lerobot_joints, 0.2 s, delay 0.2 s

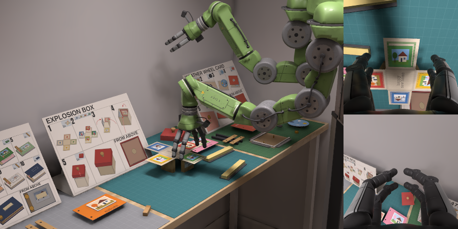R joints 17 -19 96 70 39 -112 125, 582 -339 441, 80 -20 -57, -24 -97 0, 12, tips 18 -14 147, 18 14 147, -18 14 147, -18 -14 147. L joints -27 11 41 58 55 -142 -47, 515 -23 89, 0 0 -100, 63 78 0, 126, tips 18 74 147, 18 -74 147, -18 -75 147, -18 74 147. Torso joints 728. Base. Camera 568 1766 833, 1 -95 -32, -100 0 -1
{"right_j1.pos": 16.8, "right_j2.pos": -19.4, "right_j3.pos": 96.3, "right_j4.pos": 69.9, "right_j5.pos": 38.7, "right_j6.pos": -111.9, "right_j7.pos": 124.9, "right_grip.pos": 10, "right_thumb_x.pos": 18.3, "right_thumb_y.pos": -14.2, "right_thumb_z.pos": 146.7, "right_index_x.pos": 18.4, "right_index_y.pos": 14.1, "right_index_z.pos": 146.8, "right_middle_x.pos": -18.4, "right_middle_y.pos": 14.4, "right_middle_z.pos": 147.0, "right_ring_x.pos": -18.4, "right_ring_y.pos": -13.9, "right_ring_z.pos": 146.7, "left_j1.pos": -27.0, "left_j2.pos": 11.0, "left_j3.pos": 40.7, "left_j4.pos": 58.4, "left_j5.pos": 55.2, "left_j6.pos": -141.9, "left_j7.pos": -46.8, "left_grip.pos": 100, "left_thumb_x.pos": 18.2, "left_thumb_y.pos": 73.9, "left_thumb_z.pos": 146.7, "left_index_x.pos": 18.4, "left_index_y.pos": -74.1, "left_index_z.pos": 146.5, "left_middle_x.pos": -18.4, "left_middle_y.pos": -74.5, "left_middle_z.pos": 146.9, "left_ring_x.pos": -18.4, "left_ring_y.pos": 73.9, "left_ring_z.pos": 146.6, "t1.pos": 727.8, "forward.pos": 0.0, "left.pos": 0.0, "turn_left.pos": 0.0}

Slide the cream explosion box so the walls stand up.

{"right_j1.pos": 16.8, "right_j2.pos": -19.3, "right_j3.pos": 96.4, "right_j4.pos": 69.8, "right_j5.pos": 38.8, "right_j6.pos": -112.0, "right_j7.pos": 125.0, "right_grip.pos": 10, "right_thumb_x.pos": 18.3, "right_thumb_y.pos": -14.1, "right_thumb_z.pos": 146.6, "right_index_x.pos": 18.4, "right_index_y.pos": 14.1, "right_index_z.pos": 146.8, "right_middle_x.pos": -18.4, "right_middle_y.pos": 14.1, "right_middle_z.pos": 146.9, "right_ring_x.pos": -18.4, "right_ring_y.pos": -13.6, "right_ring_z.pos": 146.9, "left_j1.pos": -27.8, "left_j2.pos": 15.4, "left_j3.pos": 45.0, "left_j4.pos": 48.0, "left_j5.pos": 52.0, "left_j6.pos": -145.6, "left_j7.pos": -25.6, "left_grip.pos": 100, "left_thumb_x.pos": 18.2, "left_thumb_y.pos": 73.8, "left_thumb_z.pos": 146.7, "left_index_x.pos": 18.4, "left_index_y.pos": -74.0, "left_index_z.pos": 146.2, "left_middle_x.pos": -18.4, "left_middle_y.pos": -74.4, "left_middle_z.pos": 146.9, "left_ring_x.pos": -18.4, "left_ring_y.pos": 74.2, "left_ring_z.pos": 146.6, "t1.pos": 727.8, "forward.pos": 0.0, "left.pos": 0.2, "turn_left.pos": 0.0}
